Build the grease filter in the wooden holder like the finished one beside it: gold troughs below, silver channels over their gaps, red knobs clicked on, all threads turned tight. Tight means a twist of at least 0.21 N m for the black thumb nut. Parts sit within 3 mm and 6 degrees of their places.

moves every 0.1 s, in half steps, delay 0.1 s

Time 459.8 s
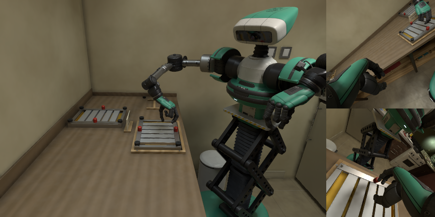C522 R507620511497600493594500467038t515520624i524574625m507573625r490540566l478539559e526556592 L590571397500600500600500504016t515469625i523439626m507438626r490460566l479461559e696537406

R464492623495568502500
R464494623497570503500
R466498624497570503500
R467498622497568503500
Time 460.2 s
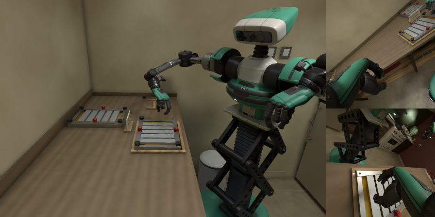C522 R500618536492599492567500426038t515520624i524574625m507573625r490540566l478539559e547553611 L590571397500600500600500504016t515469625i523439626m507438626r490460566l479461559e696537406

R467500622498568506500e597490550
R465500621498568506500
R465500621498570506500
R467502622501570504500
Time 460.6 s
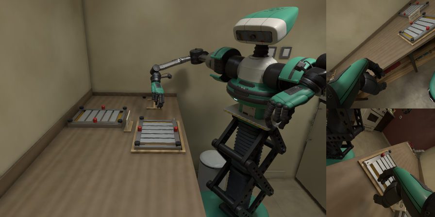C522 R492618561485599496523499403038t515520624i524574625m507573625r490540566l478539559e566551620 L590571397500600500600500504016t515469625i523439626m507438626r490460566l479461559e696537406

R465500619502568505500
R463500619502568507500
R465500619502568507500
R465502619502570505500
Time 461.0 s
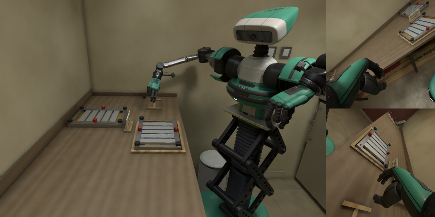C522 R485619587481598505474500403038t515520624i524574625m507573625r490540566l478539559e577548622 L590571397500600500600500504016t515469625i523439626m507438626r490460566l479461559e696537406

R465504619502570505500
R463508619504568506500
R463510619504568506500
R462512616505568504500
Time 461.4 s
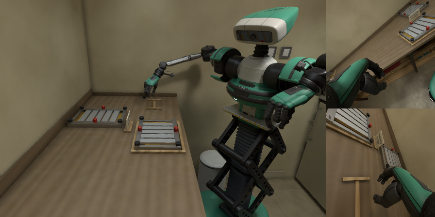C522 R479620612483597516431500428038t515520624i524574625m507573625r490540566l478539559e580545622 L590571397500600500600500504016t515469625i523438626m507438626r490460566l479461559e696537406

R460512615505568504500
R460512615506568502500
R462514612506566502500
R467518596506558502500
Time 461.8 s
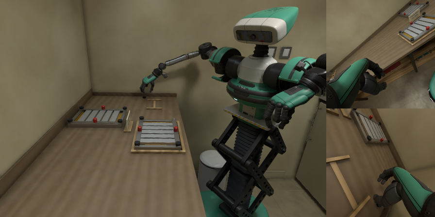C522 R471622637492597525405500469038t515520624i524574625m507573625r490540566l478539559e571541620 L590571397500600500600500504016t515469625i523439626m507438626r490460566l479461559e696537406

R472518575506546502500
R482518547504528499500
R490514522503514499500
R496508507502506501500
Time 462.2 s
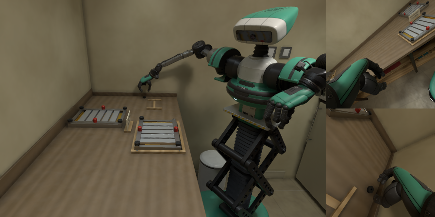C522 R467625652499596529400500497038t515520624i524574625m507573625r490540566l478539559e563541618 L590571397500600500600500504016t515469625i523439626m507438626r490460566l479461559e696537406

R499504502
R500502500
hold
hold
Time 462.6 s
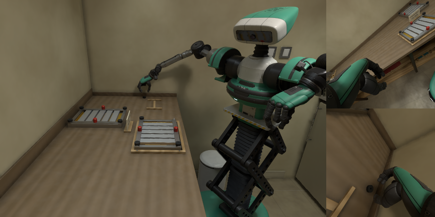C522 R467626652499596529400500498038t515520624i524574625m507573625r490540566l478539559e562541618 L590571397500600500600500504016t515469625i523439626m507438626r490460566l479461559e696537406

R500510500t500499500i500501500m500501500
R499520502
R497534501
R497546501
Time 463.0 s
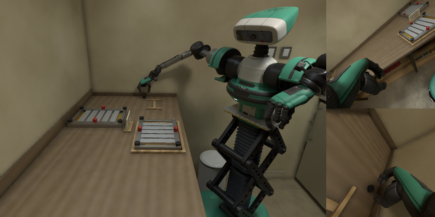C522 R467630652499596529400500498040t515519624i524574625m507574625r490540566l478539559e561542618 L590571397500600500600500504016t515469625i523439626m507438626r490460566l479461559e696537406

R497548501
R500542500
R500526500
R502512501
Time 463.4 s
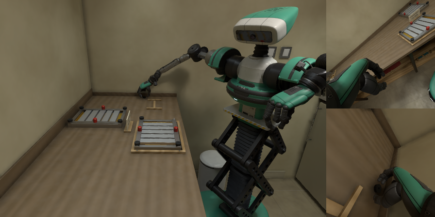C522 R466638652499596529400500498040t515519624i524575625m507574625r490540566l478539559e557546617 L590571397500600500600500504016t515469625i523439626m507438626r490460566l479461559e696537406

R502504501
R500504500
R500504500
R500504500
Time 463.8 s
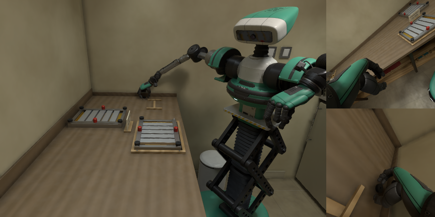C522 R467639653499596530400499498040t515519624i524574625m507574625r490540566l478539559e557547616 L590571397500600500600500504016t515469625i523439626m507438626r490460566l479461559e696537406

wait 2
R500502500t500505500i500496500m500495500
R499500502
R499498502m500495500
Rt500503500i500496500m500495500
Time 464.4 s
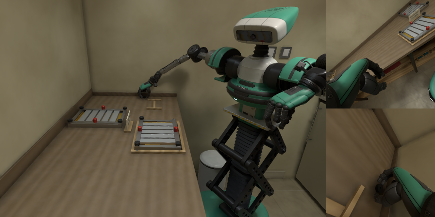C522 R466639653499596529400499498031t515524624i524571625m507569625r490540566l478539559e557547617 L590571397500600500600500504016t515469625i523439626m507438626r490460566l479461559e696537406

Rt500503500i500496500m500495500
Rt500503500m500495500
Rt500503500i500496500m500495500
Rt500499500i500496500m500500499
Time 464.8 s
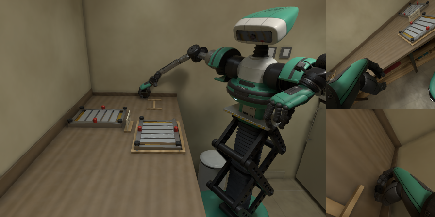C522 R466639653499596530400500498025t515525624i524566625m507565626r490540566l478539559e557547617 L590571397500600500600500504016t515469625i523439626m507438626r490460566l479461559e696537406

Rm500500499
Ri500496500
R500494500i500496500
R500486500
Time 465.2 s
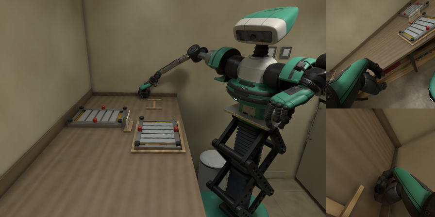C522 R466638653499596530400500498025t515524624i524562625m507565625r490540566l478539559e557546617 L590571397500600500600500504016t515469625i523438626m507438626r490460566l479461559e696537406

R502472501i500496500
R501456498t500504500i499500500
R502440488500490500500t501508498i499498499m500497499r500501498l501501498
R503430472500478500500t501509498r500500497
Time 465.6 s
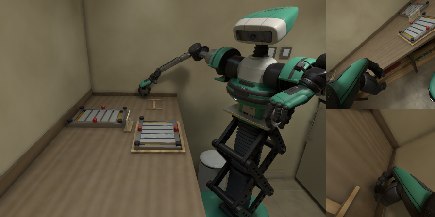C522 R467630652498595530400500496023t515525624i523562625m507565625r490540566l479539559e561543618 L590571397500600500600500504016t515469625i523439626m507438626r490460566l479461559e696537406

R507428449500460500500i500496499l501501497
R510428427500446500500t501508499m499496499r500500497
R510430410500432500500t501509498i499494498m499495498r500500497l500500498
R510432402500424500500t501511498r500500497l500500498
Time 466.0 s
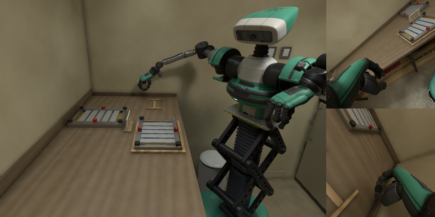C522 R468616638488595528408500461021t515527624i524561625m506564625r490540562l479540556e572542621 L590571397500600500600500504016t515469625i523439626m507438626r490460566l479461559e696537406

R511436396500420500500t501512497i499493498m500494498r500500497l500500498
R511440396500418500500t501514496l500501498
R510452391499414497500r500501497l500501498
R509466387499410497500t502515497i498492498m500492498l500501498
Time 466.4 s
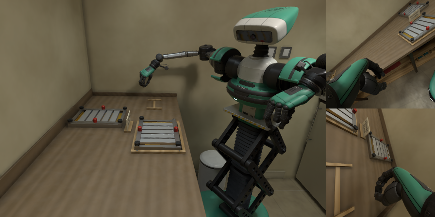C522 R469604617475595517444500417020t514528624i524560625m506564625r490540559l479541553e574546622 L590571397500600500600500504016t515469625i523439626m507438626r490460566l479461559e696537406

R511482383498408499500r500501498l500501498
R509494381498406499500
R508500380498406499500
R508500378501404498500t502515496r499501499
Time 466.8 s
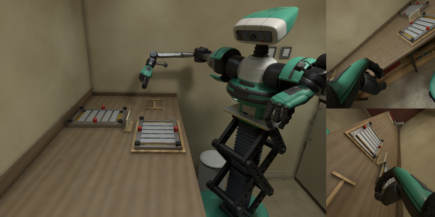C522 R471601592470595498506500400020t514527625i523560625m507563625r490541557l478542552e563550619 L590571397500600500600500504016t515469625i523439626m507438626r490460566l479461559e696537406

R508502378501404498500
R508504378501406498500
R506506379498406499500
R506508379498406499500
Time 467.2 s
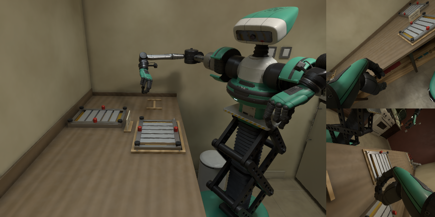C522 R473602566478595480568500426020t514527624i523560625m507563625r490542556l478542551e544552610 L590571397500600500600500504016t515469625i523439626m507438626r490460566l479461559e696537406

R506514379500408500500
R506516379502410501500
R505516387502414501500
R505514400500424500500e432506403
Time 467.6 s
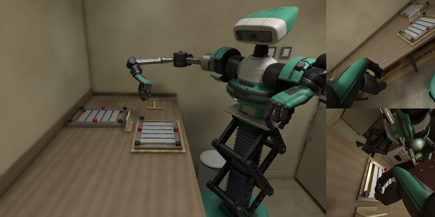C522 R474605542494595471598500482020t514527624i523560625m507563625r490542556l478542551e526555591 L590571397500600500600500504016t515469625i523439626m507438626r490460566l479461559e696537406

R505510425500444500500
R502504452500464500500
R501502477500482500500
hold
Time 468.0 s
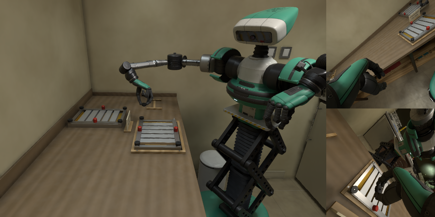C522 R475606530504595470599500513020t514527624i523560625m507563625r490542556l478542551e519555579 L590571397500600500600500504016t515469625i523439626m507438626r490460566l479461559e696537406

hold
hold
hold
B498505495
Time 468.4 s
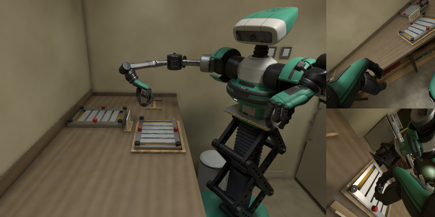C522 R475607530504595470599500513020t514527624i523560625m507563625r490542556l478542551e519555579 L590571397500600500600500504016t515469625i523439626m507438626r490460566l479461559e696537406

B494513487
B490523477
B486531469
B484538463
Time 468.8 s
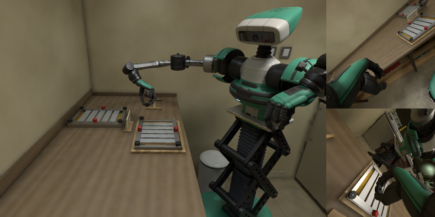C522 R484607534502595470600500507020t514527624i523560625m507563625r490542556l478542551e531555580 L590571394501600500600499498016t515469625i523439626m507438626r490460566l479461559e697537397

B482543459
B482544457
B482543457
B484540460
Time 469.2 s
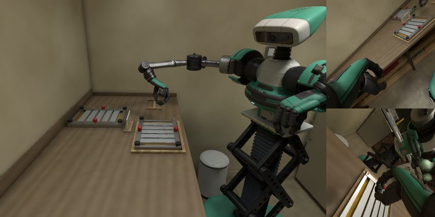C522 R506606538498595470600500493020t514527624i523560625m507563625r490542556l478542551e556555578 L593571385500600500599500485016t515469625i523439626m507438626r490460566l479461559e699537377

B486535466
B488527473
B492518481
B496509490
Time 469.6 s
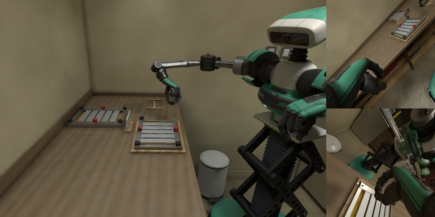C522 R518606539496596471599500486020t514527624i523560625m507563625r490542556l478542551e572555576 L594571380500600500598500478016t515469625i523439626m507438626r490460566l479461559e698537363

hold
hold
hold
hold
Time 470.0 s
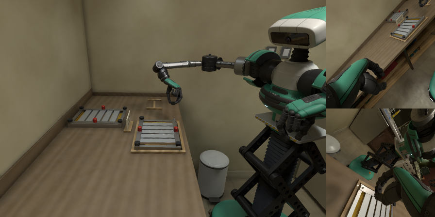C522 R517607540496595470599500486020t514527624i523560625m507563625r490542556l478542551e573555576 L593571382500600500597500477016t515469625i523438626m507438626r490460566l479461559e698537362

hold
hold
hold
hold
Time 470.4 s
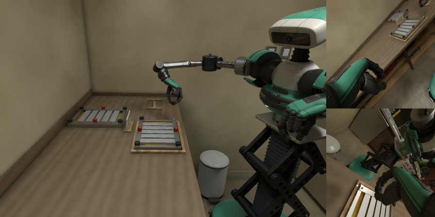C522 R518606539496595471599500486020t514527624i523560625m507563625r490542556l478542551e573555575 L594571381500600500597500477016t515469625i523439626m507438626r490460566l479461559e698537362

hold
hold
R501508496
R503520492
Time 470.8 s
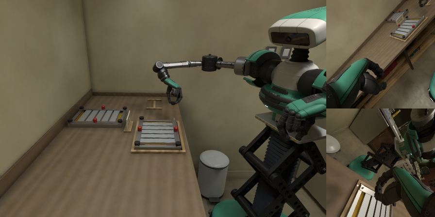C522 R518607539496595471599500486020t514527624i523560625m507563625r490542556l478542551e573556575 L594571381500600500597500477016t515469625i523439626m507438626r490460566l479461559e698537362

R501542490500498500500
R501558492
R499564496
R501558498
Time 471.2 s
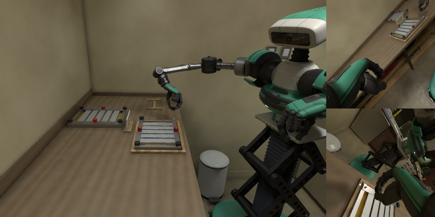C522 R518618538496595471599500487020t514527624i523560625m507563625r490542556l478542551e572559574 L593571381500600500597500477016t515469625i523439626m507438626r490460566l479461559e698537362

R501542498
R501522498
R500508500
hold
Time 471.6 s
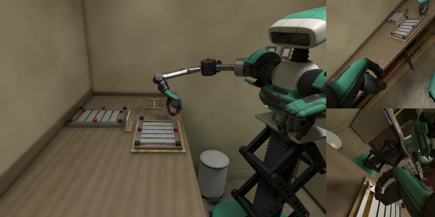C522 R518624538496595471599500487020t514527624i523560625m507563625r490542556l478542551e572561573 L593571381500600500597500477016t515469625i523439626m507438626r490460566l479461559e698537362

hold
R500500500
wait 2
R504502501
R508506503
R509512505
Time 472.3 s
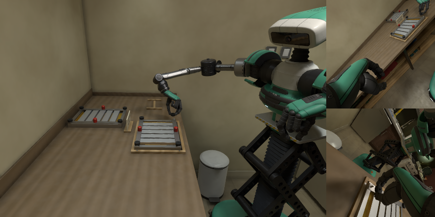C522 R518624538496595471599500487020t514527624i523560625m507563625r490542556l478542551e572562574 L593571381500600500597500477016t515469625i523439626m507438626r490460566l479461559e698537362

R508516507
R507518504
R505518504
R502514501
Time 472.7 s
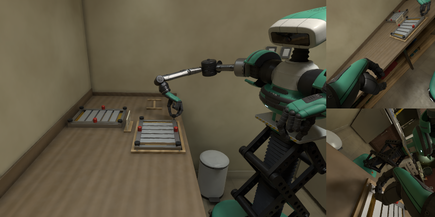C522 R520628539496595471599500487020t514527624i523560625m507563625r490542556l478542551e573563575 L593571381500600500597500477016t515469625i523439626m507438626r490460566l479461559e698537362

R502510501i500494498m499493497r500501499l500500499
R500510500
R500512500
hold
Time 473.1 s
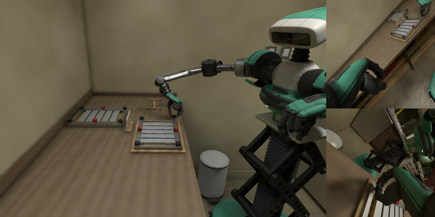C522 R520628539496595470599500487019t514526624i524558625m506562624r490543556l478542551e573563575 L594571381500600500597500477016t515469625i523439626m507438626r490460566l479461559e698537362

hold
R499508504
R496508505
R498508506
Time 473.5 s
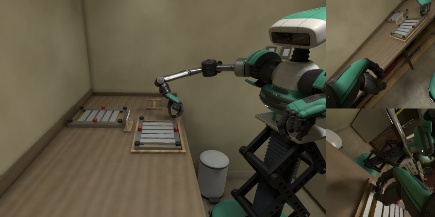C522 R520628539496595470599500487019t513527624i524558625m505563624r490543556l478542551e573563574 L594571381500600500597500477016t515469625i523439626m507438626r490460566l479461559e698537362

hold
R502508505
R503508503
R504508501t504515496
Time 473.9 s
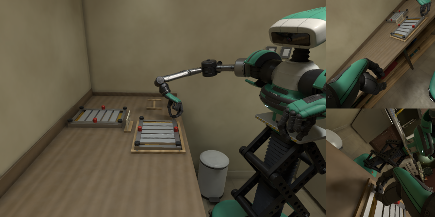C522 R520628539496595470599500487018t513527624i524558625m505563624r490543556l478542551e573563575 L594571381500600500597500477016t515469625i523439626m507438626r490460566l479461559e698537362

R504506499
R503506499
R501508498
R499502496
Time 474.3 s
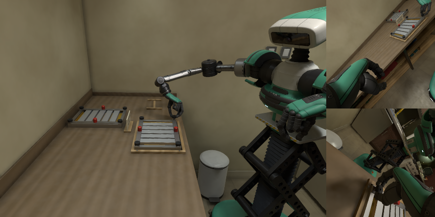C522 R520629539496595470599500487018t515527624i524558625m505563624r490543556l478542551e573563575 L593571381500600500597500477016t515469625i523439626m507438626r490460566l479461559e698537362

R499498496t501516496i498493498m500492498e495492496
R497498497
R494498498
R496500501
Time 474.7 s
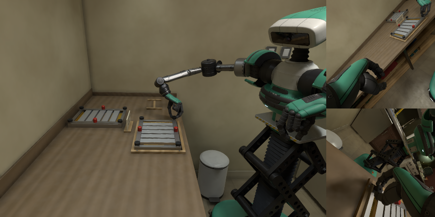C522 R520629539496596471599500487018t516528624i524559625m505564625r490543556l478542551e573562574 L593571381500600500597500477016t515469625i523439626m507438626r490460566l479461559e698537362

Rt499515496m500490496
R497500503
hold
R499500502
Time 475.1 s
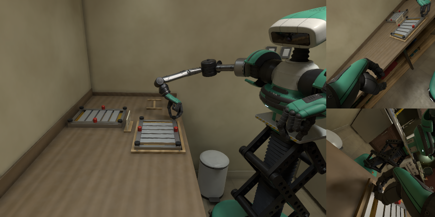C522 R520629539496596471599500487018t515529624i524559626m505564626r490543556l478542551e572562574 L594571381500600500597500477016t515469625i523439626m507438626r490460566l479461559e698537362

R502502501
hold
R500502500
hold
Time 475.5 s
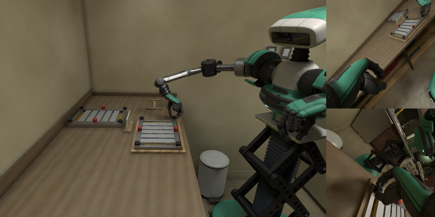C522 R520630539496596471599500487018t515528624i524559625m505564625r490543556l478542551e573563574 L593571381500600500597500477016t515469625i523438626m507438626r490460566l479461559e698537362

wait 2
Rt500508498i499496499m500495498
Rt501500500i500499500m500499500
Rt500499500i500501500m500501500
Rt500499500i500502500m500502500
Rt499498500m500502500
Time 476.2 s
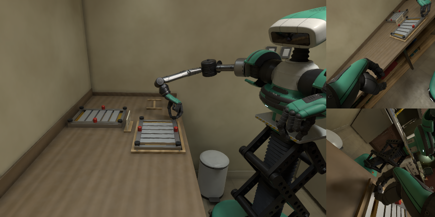C522 R520630539496595471599500487022t515527625i524561626m505565626r490543556l478542551e573563574 L594571381500600500597500477016t515469625i523439626m507438626r490460566l479461559e698537362

Rt499497500i500502500m500503500
Rt500492500i500512500m500508500r500499504l501499503
Rt500495500i500514499m501506500l500499503
Rt500497500i499510499r500498507l501498506
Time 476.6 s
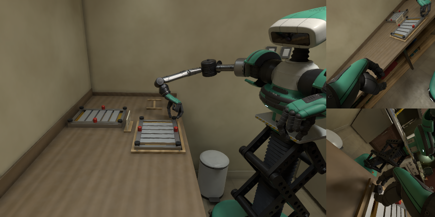C522 R520630539496595471599500487035t515521625i524570626m505572626r490542558l478541553e573563574 L593571381500600500597500477016t515469625i523438626m507438626r490460566l479461559e698537362

Ri499503500l500499503
Rt500501500i499499500r500500504
Rr500500502l500500502
Ri500499500r500500502
Rr500500502
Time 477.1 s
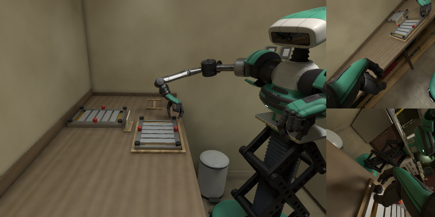C522 R520630539496595471599500487037t515521625i523573625m506573626r490541564l478540557e573563574 L593571381500600500597500477016t515469625i523439626m507438626r490460566l479461559e698537362

R501498498504500499500r500500502l501500502
R499500496513500498500
R496500492522500497500
R495502490533500497500
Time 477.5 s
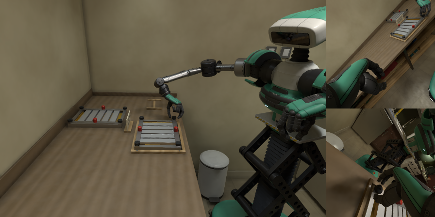C522 R520630539497598479599500487036t515521625i524573625m506573626r490541566l479539559e571562572 L594571381500600500597500477016t515469625i523439626m507438626r490460566l479461559e698537362

R496502488535500495500
R497502490528500497500
R498500495518500498500
R498500499509500499500
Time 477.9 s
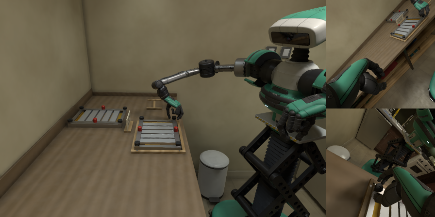C522 R519630538500600498599500487036t515521625i524573625m506573626r490541566l479539559e568562567 L593571381500600500597500477016t515469625i523439626m507438626r490460566l479461559e698537362

R500500500
hold
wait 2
R500500500500502500500t500506500i500495500m500494500
R500502500500504500500
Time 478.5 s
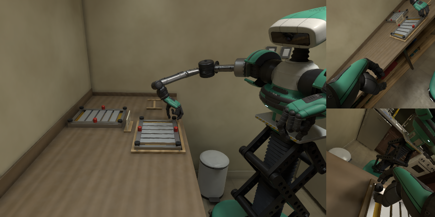C522 R519631538500600500599500487035t515522625i524572625m506572626r490541566l479539559e567562566 L593571381500600500597500477016t515469625i523439626m507438626r490460566l479461559e698537362

R500502500500506500500i500495500m500494500
R500500500500512500500t500505500i500495500m500494500
R500500500500548500500t500505500i500495500m500494500
R500500500500588500500i500497500m500499499e527498543
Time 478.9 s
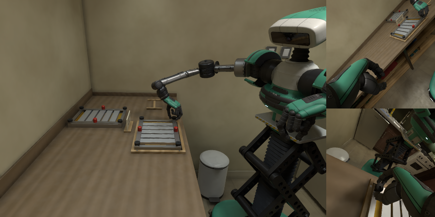C522 R519631538500600500596500472022t515528625i524566626m506565627r490541566l479539559e568563568 L593571381500600500597500477016t515469625i523439626m507438626r490460566l479461559e698537362

R499498502498610499500t500503499m500497498
R499498502498614499500t501509497i499495498m500494497r500500498l500500499
R500498500498614499500t502515495i499492497m500490496r500500497l500500497
R500498500498614499500t502517494i499491497m499490496
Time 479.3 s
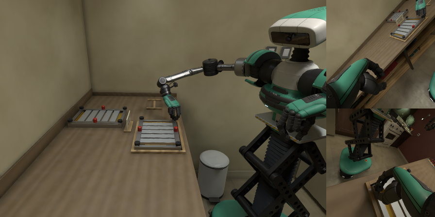C522 R519631538500600501548501412020t515530624i524565625m507565625r490541565l479540558e579562582 L593571381500600500597500477016t515469625i523439626m507438626r490460566l479461559e698537362

R500496500497616501500t502517495r500500497
R500496500499614502500r500500497l501501498
R501496498499606502500l501501498
R498496499498596499500m500492497r500500497l501501498
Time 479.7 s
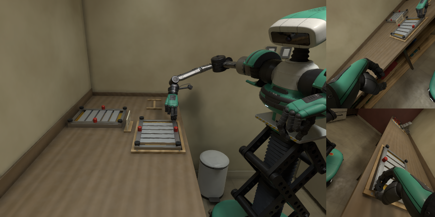C522 R519631538500600501471501404020t515530624i524565625m506564625r490541561l479540555e596557594 L594571381500600500597500477016t515469625i523439626m507438626r490460566l479461559e698537362

R499496497498588499500
R499496497497580501500r500501497l500500498
R499496497497574501500
R499496497498572499500
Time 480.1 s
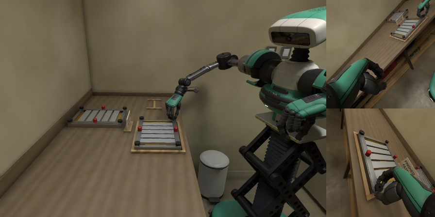C522 R519631538500600500419500441020t515529624i524564625m506563625r490541558l479541553e603554597 L594571381500600500597500477016t515469625i523439626m507438626r490460566l479461559e698537362

R497498497500572500500i498492498r500501498l500501498
R497498497500574500500
R497498497500580500500
R496498499500594500500m500493498r499501499
